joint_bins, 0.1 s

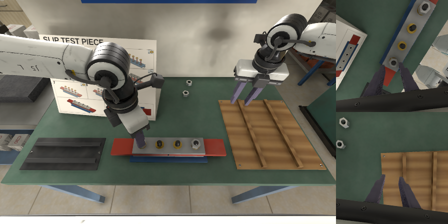R joints 96 50 -101 97 -92 80 -122, 512 -272 898, 11 -2 -99, -19 -98 0, 40. L joints 99 33 -102 120 -87 79 -147, 356 96 900, 0 -1 -100, -81 -59 0, 40. Torso joints 347. Base. Head 0 53. Camera 144 0 1308, 61 0 -80, 0 -100 0

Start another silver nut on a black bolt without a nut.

124 113 126 116 120 120 133 79 129 141 126 132 126 128 135 156 130 128 128 128 128 128
